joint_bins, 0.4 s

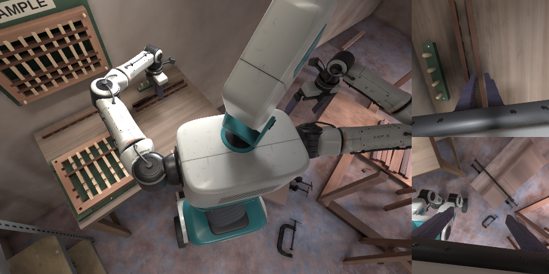R joints 46 117 -22 138 -57 93 -146, 225 -370 1039, 0 0 -100, 0 -100 0, 128. L joints 91 24 -104 65 97 -78 -26, 580 178 843, 0 0 -100, -91 -42 0, 21. Torso joints 338. Base. Camera -162 194 1729, 45 -19 -87, -24 -97 9

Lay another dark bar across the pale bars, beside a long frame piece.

128 128 128 128 128 128 128 255 125 127 128 125 127 130 127 42 128 128 128 128
